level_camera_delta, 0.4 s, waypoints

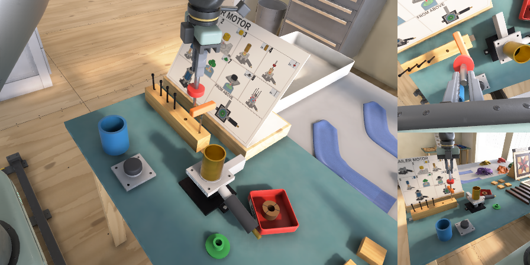R 33 376 590, 0 100 0, 34 0 -94, 13. Camera 1474, 7 71 70, 100 -9 0

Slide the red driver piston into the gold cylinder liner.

R550485346499464500487
